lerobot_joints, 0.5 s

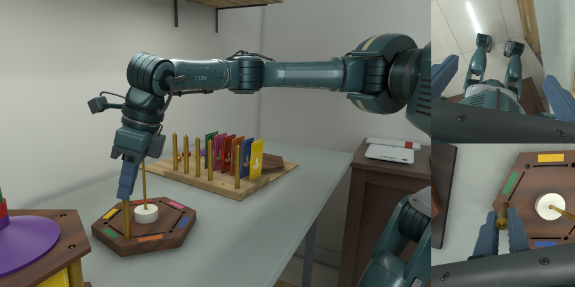R joints 89 33 -87 63 -105 84 61, 636 -278 121, 23 -13 -96, -51 -86 0, 13. L joints 154 11 -112 77 -29 101 -121, 349 27 452, 0 0 -100, 0 -100 0, 110. Torso joints 378. Base. Camera 750 254 345, -47 -84 -26, -87 49 1
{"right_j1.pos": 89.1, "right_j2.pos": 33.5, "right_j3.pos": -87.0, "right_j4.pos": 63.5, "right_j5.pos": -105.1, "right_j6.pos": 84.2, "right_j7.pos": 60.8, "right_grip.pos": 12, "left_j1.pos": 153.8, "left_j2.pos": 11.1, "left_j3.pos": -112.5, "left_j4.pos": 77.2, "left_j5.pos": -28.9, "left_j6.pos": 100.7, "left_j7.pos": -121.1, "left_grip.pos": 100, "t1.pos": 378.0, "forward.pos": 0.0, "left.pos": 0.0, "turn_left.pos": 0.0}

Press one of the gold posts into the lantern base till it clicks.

{"right_j1.pos": 89.1, "right_j2.pos": 33.3, "right_j3.pos": -86.8, "right_j4.pos": 62.7, "right_j5.pos": -104.3, "right_j6.pos": 84.7, "right_j7.pos": 60.1, "right_grip.pos": 0, "left_j1.pos": 153.8, "left_j2.pos": 11.0, "left_j3.pos": -112.4, "left_j4.pos": 76.8, "left_j5.pos": -28.9, "left_j6.pos": 101.0, "left_j7.pos": -121.2, "left_grip.pos": 100, "t1.pos": 376.9, "forward.pos": 0.1, "left.pos": 0.3, "turn_left.pos": 0.0}
